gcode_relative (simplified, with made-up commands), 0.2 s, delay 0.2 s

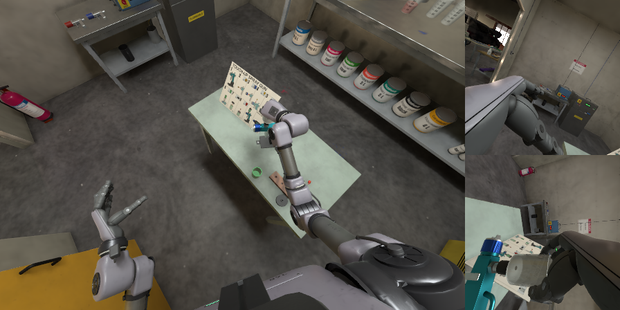R 601 -336 333, 52 -46 -72, 73 68 10, 36, tips 15 11 124, 23 79 126, 5 45 63, -12 43 56, -28 40 51. L 383 286 452, 78 -52 -36, -61 -76 -22, 96, tips 15 12 123, 26 -105 124, 5 -106 125, -16 -106 122, -40 -102 103. Base. Head -18 69. Camera 213 -17 958, 34 -11 -93, -31 -95 0

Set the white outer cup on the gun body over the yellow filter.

T1 G91 G1 X-0.4 Y-0.6 Z-2.4 A0.0 B0.0 C0.0 S20.9
